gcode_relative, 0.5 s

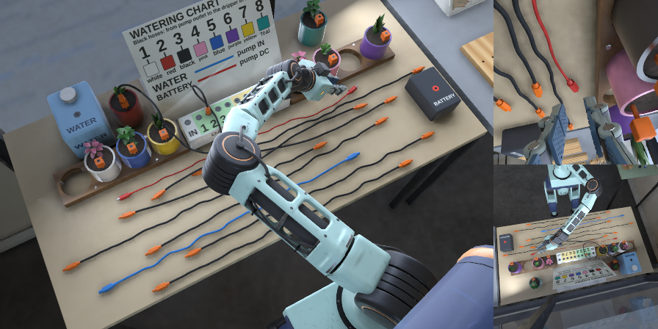R 585 -289 93, 6 -70 -71, 100 9 0, 24. Base. Camera 47 268 1200, 36 -18 -92, -45 -89 -1

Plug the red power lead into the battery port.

G91 G1 X0.5 Y-52.1 Z-47.5 A0.0 B-0.2 C8.1 S24.0
